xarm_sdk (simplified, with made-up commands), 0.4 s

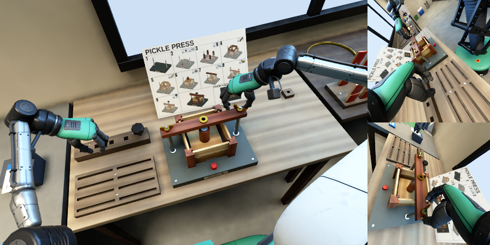R 518 -53 192, 0 0 -100, 49 87 0, 42, tips 10 19 124, 23 76 125, 6 77 126, -10 40 66, -21 39 60. L 490 424 197, 0 0 -100, 2 100 0, 19, tips 15 -30 125, 24 -64 125, 7 -64 125, -9 -40 66, -22 -39 59. Base. Camera 70 183 796, 59 -6 -81, -24 -97 -10
right.set_servo_cartesian([518.4, -53.5, 191.7, 179.9, 0.3, 150.9])
right.set_gripper_position(376)
right.move_thumb(10.2, 19.1, 123.8)
right.move_index(23.4, 76.3, 125.3)
right.move_middle(6.3, 76.7, 125.8)
right.move_ring(-9.9, 40.3, 66.3)
right.move_little(-21.0, 39.3, 59.6)
left.set_servo_cartesian([490.1, 424.1, 197.1, -179.8, -0.2, 178.7])
left.set_gripper_position(171)
left.move_thumb(15.0, -29.6, 124.7)
left.move_index(23.8, -63.8, 125.2)
left.move_middle(6.8, -63.9, 125.3)
left.move_ring(-9.5, -40.0, 65.7)
left.move_little(-21.5, -39.3, 59.2)
base.move(0.0, 0.0, 0.0)

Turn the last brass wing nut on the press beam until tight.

right.set_servo_cartesian([515.2, -24.0, 191.6, 180.0, 0.3, 148.4])
right.set_gripper_position(419)
right.move_thumb(15.3, 13.5, 125.0)
right.move_index(23.4, 76.1, 125.3)
right.move_ring(-10.0, 39.7, 65.6)
right.move_little(-21.3, 39.3, 58.9)
left.set_servo_cartesian([489.6, 424.4, 197.0, -179.8, -0.1, 178.7])
left.set_gripper_position(169)
left.move_thumb(15.0, -29.9, 124.0)
left.move_index(23.8, -63.5, 125.1)
left.move_middle(6.8, -64.0, 125.3)
left.move_little(-21.3, -39.3, 59.0)
base.move(-0.2, 0.1, 0.0)
